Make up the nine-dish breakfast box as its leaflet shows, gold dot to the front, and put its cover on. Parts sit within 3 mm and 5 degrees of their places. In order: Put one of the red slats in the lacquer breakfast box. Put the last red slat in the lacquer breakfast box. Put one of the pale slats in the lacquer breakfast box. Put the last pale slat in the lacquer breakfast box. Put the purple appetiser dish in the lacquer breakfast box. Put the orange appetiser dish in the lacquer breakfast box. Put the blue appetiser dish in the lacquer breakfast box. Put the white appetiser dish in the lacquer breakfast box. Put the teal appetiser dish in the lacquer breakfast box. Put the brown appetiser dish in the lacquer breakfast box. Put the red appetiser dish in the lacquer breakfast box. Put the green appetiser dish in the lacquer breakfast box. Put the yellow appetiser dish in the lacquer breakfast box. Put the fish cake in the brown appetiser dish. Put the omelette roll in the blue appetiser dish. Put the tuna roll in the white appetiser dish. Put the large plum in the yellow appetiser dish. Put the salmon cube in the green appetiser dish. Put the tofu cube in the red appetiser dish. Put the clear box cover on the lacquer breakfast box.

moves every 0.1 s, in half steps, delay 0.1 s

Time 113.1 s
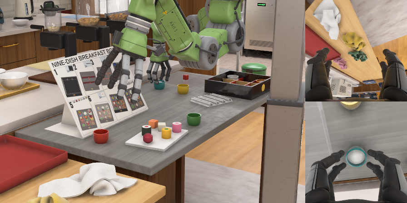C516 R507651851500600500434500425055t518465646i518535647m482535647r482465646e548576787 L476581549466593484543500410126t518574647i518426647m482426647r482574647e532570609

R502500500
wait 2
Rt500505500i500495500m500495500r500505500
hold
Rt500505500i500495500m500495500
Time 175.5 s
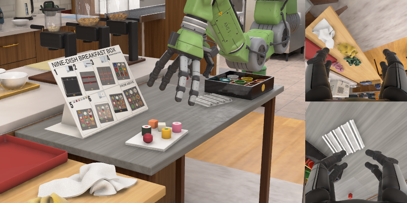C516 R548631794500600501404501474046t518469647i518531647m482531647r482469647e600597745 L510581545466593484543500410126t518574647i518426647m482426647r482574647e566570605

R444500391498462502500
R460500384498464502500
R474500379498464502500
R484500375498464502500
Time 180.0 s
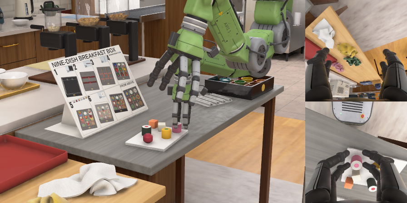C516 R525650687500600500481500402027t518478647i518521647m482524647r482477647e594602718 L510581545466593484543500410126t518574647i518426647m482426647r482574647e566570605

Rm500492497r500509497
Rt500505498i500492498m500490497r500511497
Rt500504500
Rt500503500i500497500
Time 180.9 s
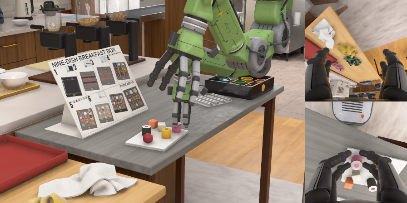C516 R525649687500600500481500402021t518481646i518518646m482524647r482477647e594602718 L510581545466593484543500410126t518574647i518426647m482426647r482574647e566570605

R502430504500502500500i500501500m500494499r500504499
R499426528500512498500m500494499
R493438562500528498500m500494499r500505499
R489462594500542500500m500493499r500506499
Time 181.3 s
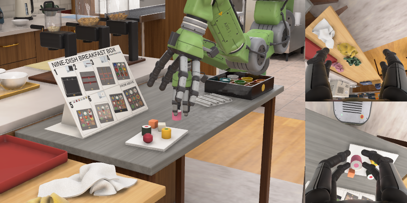C516 R525635691500600500475500403025t518480647i518521647m482523647r482477647e592598719 L510581545466593484543500410126t518574647i518426647m482426647r482574647e566570605

R486484613500548500500
R488496622502552498500m500493498r500507499
R492500624502554498500m500493498r500508498
R496500624502554500500m500492497
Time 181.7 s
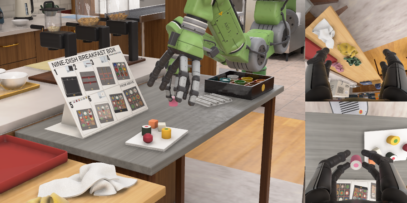C516 R522631714500600499442500418025t518480647i518521647m482522648r482477648e593597726 L510581545466593484543500410126t518574647i518426647m482426647r482574647e566570605

R500498622502554500500r500509497
R508498623502554500500m500492497
R516500625502554500500r500510497
R524500623502556500500m500491497
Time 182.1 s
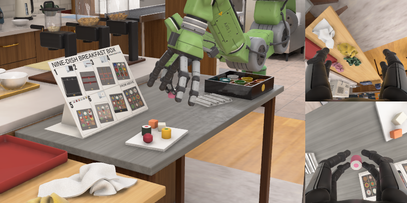C516 R521631737500600499418500443025t518480647i518521647m482522647r482477647e593597731 L510581545466593484543500410126t518574647i518426647m482426647r482574647e566570605

R530500622502556500500r500510497
R538500620502554500500m500490497
R546500619502554500500r500511497
R554498613502554500500m500489497
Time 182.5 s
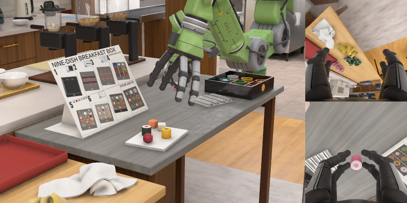C516 R528631766500600499401500484025t518480647i518521647m482522647r482477647e595597739 L510581545466593484543500410126t518574647i518426647m482426647r482574647e566570605

R562498609502554498500
R569500606502554498500m500489496r500512496
R575500602502554500500
R583498596502554500500m500488496
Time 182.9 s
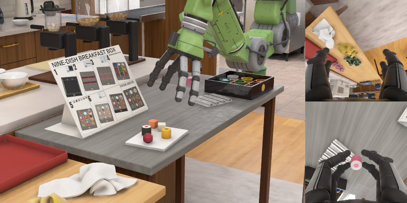C516 R541632788500600499403500524025t518480647i518521647m482522647r482477647e598597745 L510581545466593484543500410126t518574647i518426647m482426647r482574647e566570605

R589498591502554498500r500513496
R596500583500554498500m500487496
R602500577500554500500
R607500570502554498500
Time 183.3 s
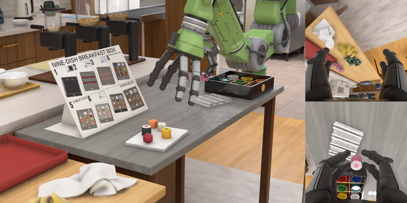C516 R558631805500600499417500555025t518480647i518521647m482522647r482478647e602597748 L510581545466593484543500410126t518574647i518426647m482426647r482574647e566570605

R611498564502554498500m500486496r500514496
R615498558502554498500r500514495
R617500552500554498500
R618500546500554498500m500485496r500515495
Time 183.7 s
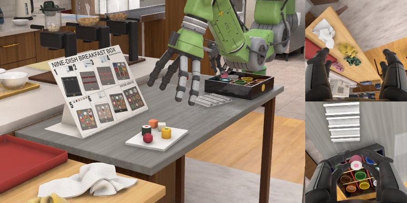C516 R581631819499600500445500583025t518480647i518521647m482522647r482478647e607597752 L510581545466593484543500410126t518574647i518426647m482426647r482574647e566570605

R620500540502552498500
R612502534502548498500
R595506525500540498500m500484495r500515495
R567512518500528498500
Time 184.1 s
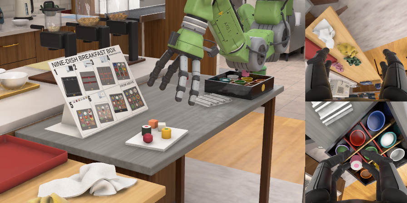C516 R608632828499600500484500599025t518480647i518521647m482523647r482478647e615597757 L510581545466593484543500410126t518574647i518426647m482426647r482574647e566570605

R534522510500514498500m500483495r500516495
R512522503
hold
R500502498502500500500m500482494
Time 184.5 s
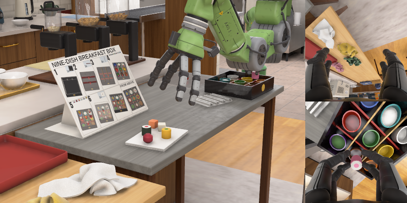C516 R614636830500600499493501600025t518480647i518521647m482522647r482478647e616598758 L510581545466593484543500410126t518574647i518426647m482426647r482574647e566570605

Rr500517495
hold
hold
Rm500482493
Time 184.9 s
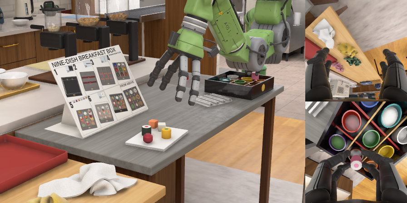C516 R614636830500600500493500600025t518480647i518521647m482522647r482478647e616599757 L510581545466593484543500410126t518574647i518426647m482426647r482574647e566570605

Rm500481493r500518494
hold
hold
R500512498m500481493r500519493
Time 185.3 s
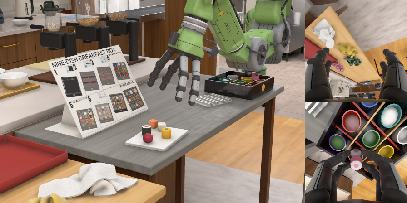C516 R614636830500600500493500600025t518480647i518521647m482522647r482478647e616599757 L510581545466593484543500410126t518574647i518426647m482426647r482574647e566570605

R498528498
R498538498
R500540500m500480493r500520493
R502534498
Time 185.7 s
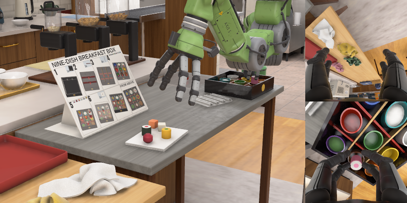C516 R614643830500600500493500600025t518480647i518521647m482522647r482478647e616601756 L510581545466593484543500410126t518574647i518426647m482426647r482574647e566570605

R502522498
R502510500
Rr500521493
Rm500479492r500521492
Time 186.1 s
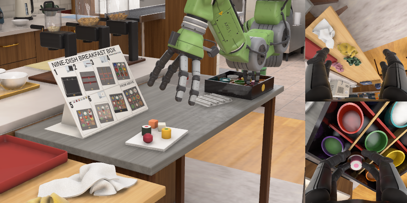C516 R614647830500600500493500600025t518480647i518521647m482522647r482478647e616602755 L510581545466593484543500410126t518574647i518426647m482426647r482574647e566570605

hold
Rt500497500i500503500m500482493r500519493
Rt500492500i500508500m500488494r500513494
Rt500486500i500513500m500495495r500506495
Rt500489500m500497496r500503496
Rm500499497r500501497
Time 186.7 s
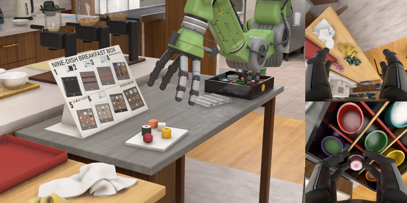C516 R614646830500600500493500600044t518470647i518529647m482523645r482478645e616602755 L510581545466593484543500410126t518574647i518426647m482426647r482574647e566570605

Rm500501499r500499499
Rm500503500r500497500
Ri500501500m500504501r500495500
Rm500506502r500493501
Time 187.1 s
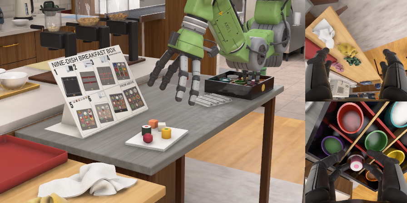C516 R614646830500600500493500600052t518466647i518534647m482525644r482475644e616602755 L510581545466593484543500410126t518574647i518426647m482426647r482574647e566570605

Rm500508503r500492503
Rm500507502r500493503
hold
hold
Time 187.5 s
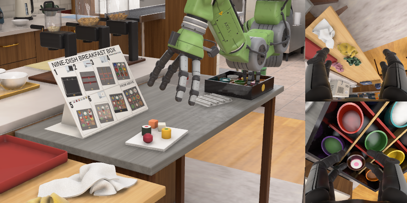C516 R614646830500600500493500600053t518466647i518534647m482533646r482466647e616602755 L510581545466593484543500410126t518574647i518426647m482426647r482574647e566570605

R500482498
R500462498
R492438498500496500500
R476428493498488500500
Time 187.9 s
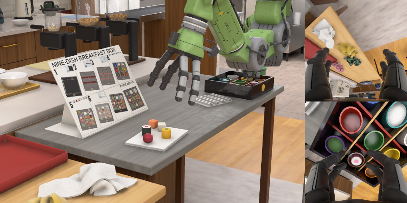C516 R613639829500600501492499600053t518466647i518534647m482534646r482466647e616600756 L510581545466593484543500410126t518574647i518426647m482426647r482574647e566570605

R437446485498470500500
R399474475500454500500
R382492466500444500500
R380498462498440500500
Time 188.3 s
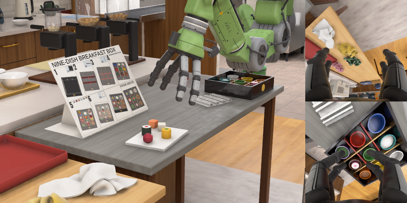C516 R598631826500600501468499595053t518466647i518534647m482534646r482466647e612597756 L510581545466593484543500410126t518574647i518426647m482426647r482574647e566570605

R382500456498440500500
R385498448500440502500
R391500438500442502500
R395500434498442502500
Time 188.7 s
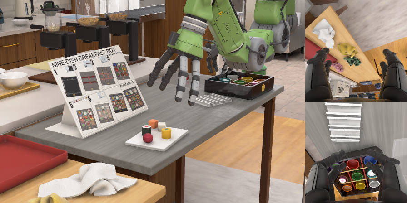C516 R573631816501600501431500572053t518466647i518534647m482534646r482466647e606597752 L510581545466593484543500410126t518574647i518426647m482426647r482574647e566570605

R400500429498440502500
R404500421498440502500
R410498413500440502500
R419498408498440502500
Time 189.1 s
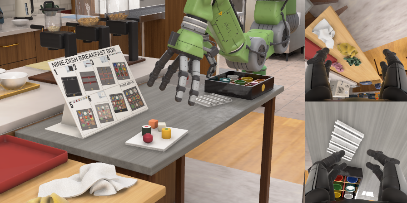C516 R549631797501600501405501531053t518466647i518534647m482534646r482466647e599596746 L510581545466593484543500410126t518574647i518426647m482426647r482574647e566570605

R425498404498442502500
R429500400498442502500
R437500395498440502500
R446500391498440502500
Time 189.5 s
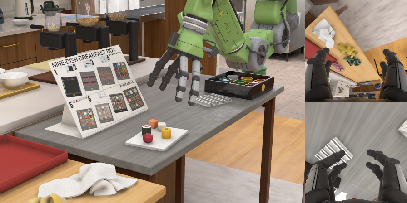C516 R533631776501600501401501487053t518466647i518534647m482534646r482466647e596596740 L510581545466593484543500410126t518574647i518426647m482426647r482574647e566570605

R454500389498442502500
R460498386498442502500
R468498382498440502500
R476500383498440500500
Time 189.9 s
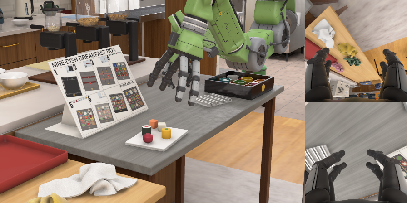C516 R524631751500600501416501446053t518466647i518534647m482534646r482466647e594595734 L510581545466593484543500410126t518574647i518426647m482426647r482574647e566570605

R486500381498440500500
R494498380498442502500
R500498380498442502500
R500498382498442500500
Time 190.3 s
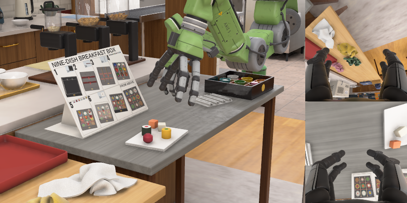C516 R521631726500600501446501416053t518466647i518534647m482534646r482466647e594595728 L510581545466593484543500410126t518574647i518426647m482426647r482574647e566570605

R498500382498440500500
R494500382498440500500
R488498381498442500500
R484498383498442500500
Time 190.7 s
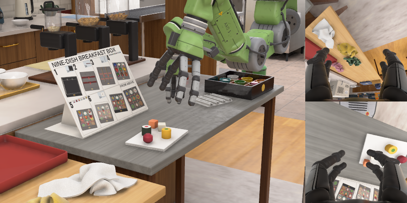C516 R520631703500600501482501402053t518466647i518534647m482534646r482466647e591594722 L510581545466593484543500410126t518574647i518426647m482426647r482574647e566570605

R482498385498442500500
R482500391498446502500
R484518413496456502500
R491536439496470502500
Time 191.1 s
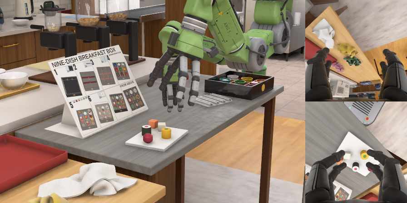C516 R516632679500600501522501403053t518466647i518534647m482534646r482466647e583591713 L510581545466593484543500410126t518574647i518426647m482426647r482574647e566570605

R496540470498484502500
R498534492
R502520502
hold
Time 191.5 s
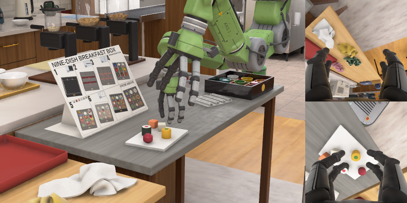C516 R515640673500600501533501405053t518466647i518534647m482534646r482466647e581592709 L510581545466593484543500410126t518574647i518426647m482426647r482574647e566570606

Re502468502
hold
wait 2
R502498504
hold
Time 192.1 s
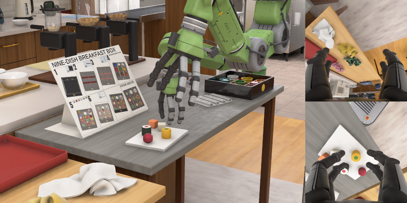C516 R515640673500600500532500405053t518466647i518534647m482534646r482466647e582592709 L510581545466593484543500410126t518574647i518426647m482426647r482574647e566570605

hold
hold
R504510500t500501500i500499500m500499500r500502500
R504522500t500507499i500491499m500492499r500509499
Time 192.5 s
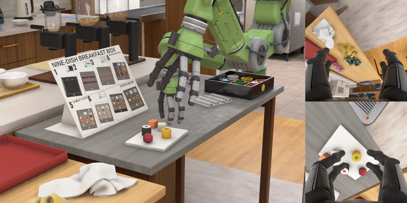C516 R515640674500600500532500405053t518466647i518534647m482534646r482466647e582593710 L510581545466593484543500410126t518574647i518426647m482426647r482574647e566570605

R504532502t500503500i500498500m500498500r500503500
R504536502t500505499i500494499m500494499r500507499
R504532502t500499500i500501500m500501500r500499500
R504522502
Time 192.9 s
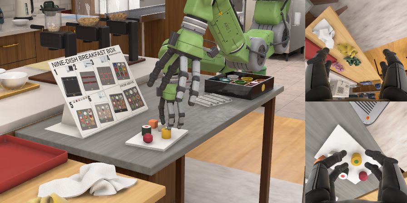C516 R515647674500600501532501405044t518470646i518530646m482530646r482471647e583594710 L510581545466593484543500410126t518574647i518426647m482426647r482574647e566570605

R504512502m500502501
Rr500498500
hold
hold
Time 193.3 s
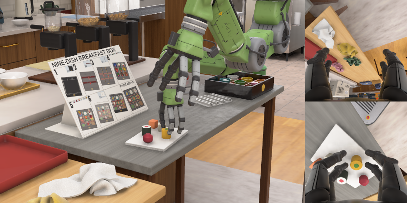C516 R515650674500600500532500405045t518469646i518530646m482531647r482470646e583595710 L510581545466593484543500410126t518574647i518426647m482426647r482574647e566570605

Rt500505500i500495500m500494500r500505500
Rt500510500i500490500m500490500r500509500
Rt500502499i500496499m500496499r500504499
Rt500505499i500491498m500491498r500509498
Rt500503500i500498500m500496500r500503500
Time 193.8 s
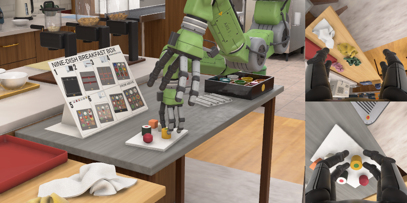C516 R515650674500600500532500405033t518475646i518524646m482525646r482475646e583595710 L510581545466593484543500410126t518574647i518426647m482426647r482574647e566570605

Rt500502500m500497500r500502500
Rt500503499i500496499m500493498r500507498
Rt500502499i500495499m500492498
Rt500504499i500493498m500491497r500509498
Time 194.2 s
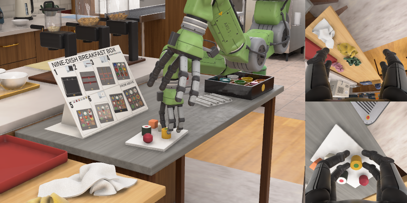C516 R515650674500600500532500405024t518479645i518519645m482523646r482477646e583595710 L510581545466593484543500410126t518574647i518426647m482426647r482574647e566570605

Ri500496499m500491498
hold
Rt500501500i500499500
hold
hold
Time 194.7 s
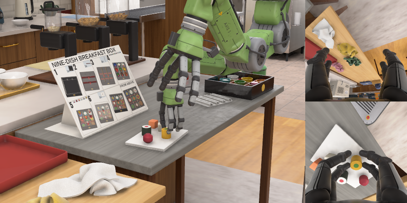C516 R515650674500600500532500405017t518482645i518515644m482522646r482477646e583595710 L510581545466593484543500410126t518574647i518426647m482426647r482574647e566570605

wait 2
R502480500
R502460502
R504438504
R505426512
